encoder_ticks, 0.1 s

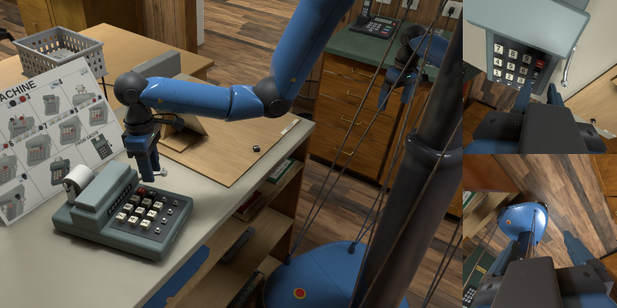R joints -1 -37 131 0 -94 1, 209 -215 945, 0 0 -100, 0 -100 0, 94. L joints 72 14 90 -5 -109 -21, 194 621 971, -10 -6 -99, 79 -62 -5, 34. Torso joints 829. Base. Camera -570 817 1636, 69 -38 -62, -46 -89 3
2041,1625,3543,2047,975,2054,94,2865,2207,3075,1992,803,1808,34,829,0,0,2048

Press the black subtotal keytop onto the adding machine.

2041,1625,3543,2047,976,2054,94,2777,2227,3084,1986,786,2014,34,829,0,0,2048
